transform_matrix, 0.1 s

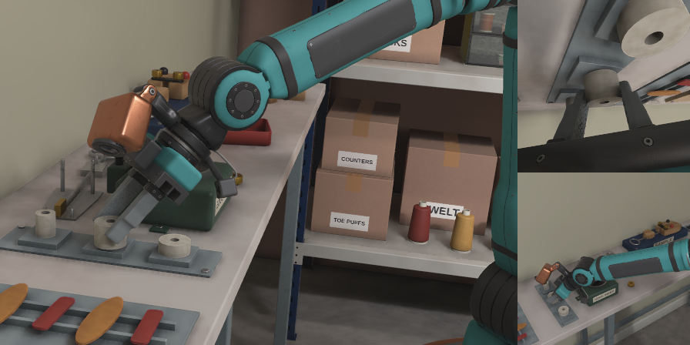R 434 676 39, 33 60 -73, -88 48 0, 39. Camera -197 1373 414, 49 -82 -30, -84 -53 7
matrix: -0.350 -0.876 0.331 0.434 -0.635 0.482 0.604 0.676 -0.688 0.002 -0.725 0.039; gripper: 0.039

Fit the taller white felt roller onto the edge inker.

matrix: -0.368 -0.863 0.345 0.436 -0.626 0.504 0.594 0.665 -0.687 0.002 -0.726 0.077; gripper: 0.029
